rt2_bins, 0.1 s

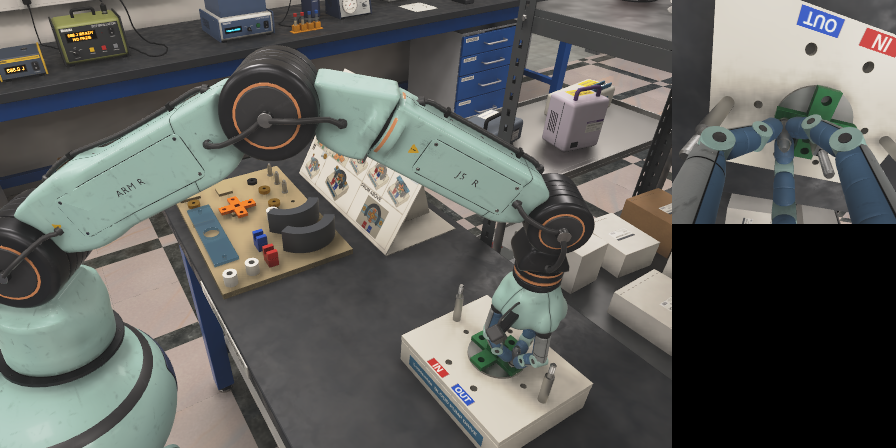R 421 -477 97, 1 1 -100, 51 86 1, 5, tips 0 -10 146, 9 5 146, -9 5 146. Base. Camera -112 -650 691, 58 58 -58, 70 -72 -3

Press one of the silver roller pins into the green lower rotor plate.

0 128 128 125 128 128 128 215 128 128 128 128 128 128 128 128 128 128 128 128
